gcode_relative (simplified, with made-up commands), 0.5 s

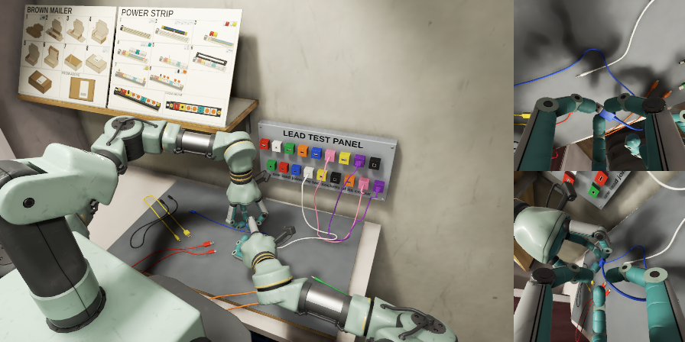R 477 80 142, 63 72 -27, -17 -21 -96, 20, tips 0 -18 133, 16 9 132, -16 10 133. L 521 125 116, -5 -7 -100, 32 -95 5, 15, tips 0 16 132, 12 -7 132, -14 -9 132. Base. Camera -53 -350 799, 66 50 -56, 57 -82 -6

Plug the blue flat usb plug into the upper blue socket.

T1 G91 G1 X19.2 Y21.8 Z-11.7 A-0.4 B0.3 C0.1 S20.5
T2 G91 G1 X0.1 Y0.3 Z-0.1 A0.0 B0.0 C0.0 S0.1
T2 M100 (index) -2.5 1.1 -2.9
T2 M100 (middle) -0.3 -1.6 0.0
